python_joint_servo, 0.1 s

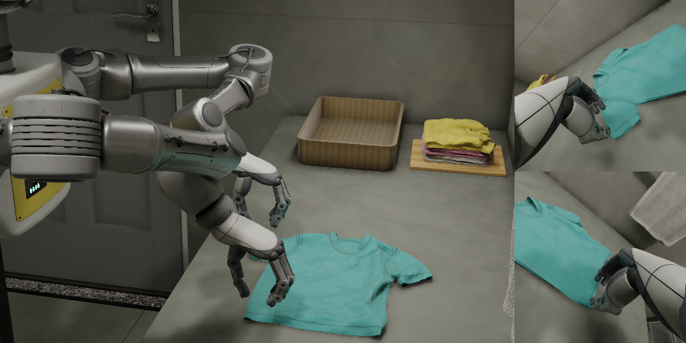R joints 101 60 -100 118 -122 62 -88, 573 -138 53, 3 1 -100, 100 1 3, 32, tips 15 26 134, 25 75 136, 7 75 135, -11 75 131. L joints 75 52 -81 143 45 -105 121, 520 115 57, 3 1 -100, -96 -29 -3, 34, tips 14 -25 134, 25 -75 135, 6 -76 136, -11 -76 132. Torso joints 543. Base. Camera 810 -1219 726, -20 90 -38, 98 22 0
right.servo_j([1.761, 1.041, -1.737, 2.068, -2.125, 1.085, -1.536])
right.gripper.move(0.032)
right.move_thumb(0.015, 0.026, 0.134)
right.move_index(0.025, 0.075, 0.136)
right.move_middle(0.007, 0.075, 0.135)
right.move_ring(-0.011, 0.075, 0.131)
left.servo_j([1.314, 0.899, -1.410, 2.494, 0.789, -1.835, 2.118])
left.gripper.move(0.034)
left.move_thumb(0.014, -0.025, 0.134)
left.move_index(0.025, -0.075, 0.135)
left.move_middle(0.006, -0.076, 0.136)
left.move_ring(-0.011, -0.076, 0.132)
torso.move(0.543)
base.move(0.000, 0.000, 0.000)

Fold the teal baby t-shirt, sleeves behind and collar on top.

right.servo_j([1.746, 1.019, -1.740, 2.065, -2.149, 1.102, -1.509])
right.move_thumb(0.014, 0.026, 0.134)
right.move_middle(0.007, 0.076, 0.135)
right.move_ring(-0.012, 0.075, 0.132)
left.servo_j([1.296, 0.873, -1.428, 2.485, 0.769, -1.857, 2.152])
left.move_index(0.025, -0.075, 0.136)
left.move_middle(0.006, -0.075, 0.136)
left.move_ring(-0.012, -0.076, 0.132)
